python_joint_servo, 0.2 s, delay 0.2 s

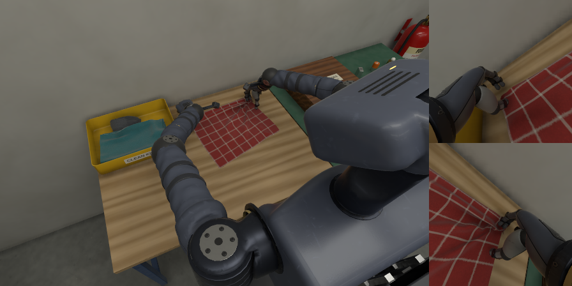R joints 71 27 -90 50 67 -47 31, 711 -246 21, -14 0 -99, 99 0 -14, 61, tips 15 9 125, 23 85 125, 6 85 126, -10 40 66, -22 39 59. L joints 74 5 -111 42 39 -34 78, 762 66 19, 23 0 -97, -97 1 -23, 30, tips 15 -25 124, 24 -71 125, 6 -70 125, -10 -41 63, -21 -39 58. Torso joints 740. Base. Camera -8 267 875, 54 -23 -81, -41 -91 -1
right.servo_j([1.240, 0.479, -1.566, 0.865, 1.176, -0.812, 0.545])
right.gripper.move(0.061)
right.move_thumb(0.015, 0.009, 0.125)
right.move_index(0.023, 0.085, 0.125)
right.move_middle(0.006, 0.085, 0.126)
right.move_ring(-0.010, 0.040, 0.066)
right.move_little(-0.022, 0.039, 0.059)
left.servo_j([1.291, 0.093, -1.937, 0.725, 0.678, -0.585, 1.365])
left.gripper.move(0.030)
left.move_thumb(0.015, -0.025, 0.124)
left.move_index(0.024, -0.071, 0.125)
left.move_middle(0.006, -0.070, 0.125)
left.move_ring(-0.010, -0.041, 0.063)
left.move_little(-0.021, -0.039, 0.058)
torso.move(0.740)
base.move(0.000, 0.000, 0.000)

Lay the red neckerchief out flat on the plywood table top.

right.servo_j([1.236, 0.459, -1.558, 0.817, 1.194, -0.807, 0.511])
right.gripper.move(0.063)
right.move_thumb(0.015, 0.009, 0.124)
right.move_middle(0.006, 0.089, 0.126)
right.move_little(-0.021, 0.039, 0.059)
left.servo_j([1.274, 0.053, -1.929, 0.623, 0.735, -0.544, 1.289])
left.gripper.move(0.042)
left.move_thumb(0.014, -0.014, 0.123)
left.move_index(0.024, -0.072, 0.125)
left.move_middle(0.006, -0.071, 0.125)
left.move_ring(-0.010, -0.041, 0.066)
left.move_little(-0.021, -0.039, 0.059)
